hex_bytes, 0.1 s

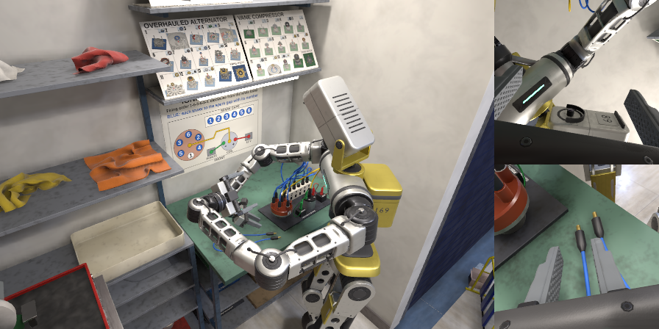R 44 961 1075, 82 57 7, 8 0 -100, 32. L -5 631 874, 72 13 68, -39 -74 55, 110. Base. Camera 1043, 0 52 86, 100 1 0

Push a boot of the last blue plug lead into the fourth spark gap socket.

7E57FC868800800800BD9800800800800800800000800800800
